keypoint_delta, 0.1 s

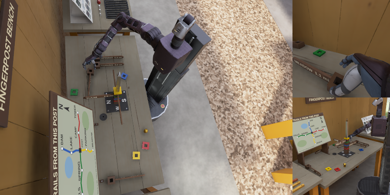R -219 1229 710, 5 84 -54, -99 -2 -12, 63, tips 12 2 104, 20 77 105, 5 77 105, -9 34 55, -18 33 50. Base. Camera 1303, 19 91 36, 98 -20 0

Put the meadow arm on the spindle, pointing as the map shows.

R501505505497494490496497499t500500500i500500500m500500500r500500500l500500500 B500500500
